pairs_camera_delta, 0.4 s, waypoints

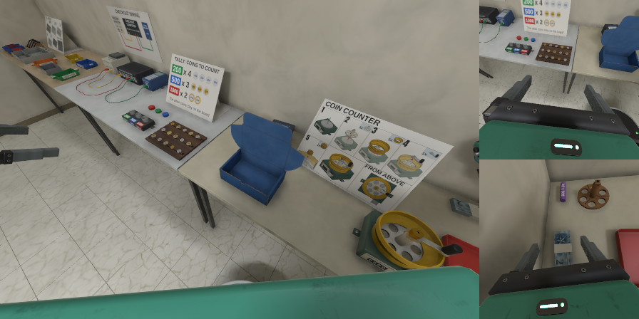R 877 109 584, 62 70 36, -41 68 -60, 86. L -482 -44 417, 31 -13 94, 86 46 -22, 110. Base. Head -4 48. Camera 1444, 0 -67 -74

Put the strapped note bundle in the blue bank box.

R: position x=+11 y=+28 z=+23 rotation rx=-0.2 ry=+4.0 rz=+3.9 | L: position x=+0 y=+0 z=+0 rotation rx=+0.1 ry=+0.0 rz=+0.0 | base forward=+0 left=+0 turn_left=+0.0
